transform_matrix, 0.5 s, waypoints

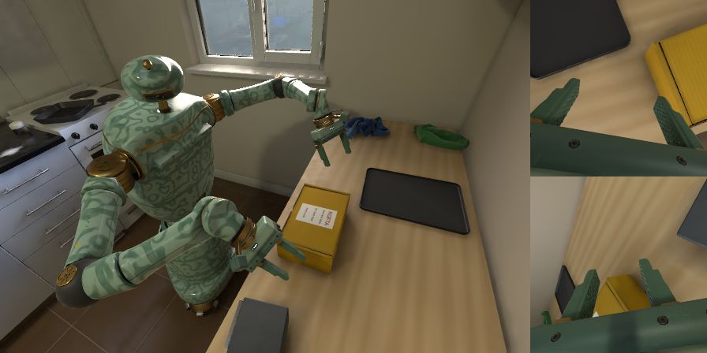R 666 -235 158, 76 16 -63, -41 -64 -65, 50. L 656 225 156, 48 -17 -86, -50 -86 -11, 92. Base. Camera 780 -511 670, -39 67 -63, 89 45 -7
right matrix: 0.508 -0.410 0.757 0.666 -0.753 -0.638 0.159 -0.235 0.418 -0.651 -0.634 0.158; gripper: 0.050
left matrix: 0.725 -0.497 0.477 0.656 -0.482 -0.861 -0.165 0.225 0.493 -0.110 -0.863 0.156; gripper: 0.092
base: 0.000 0.000 0.000

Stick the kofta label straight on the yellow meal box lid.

done
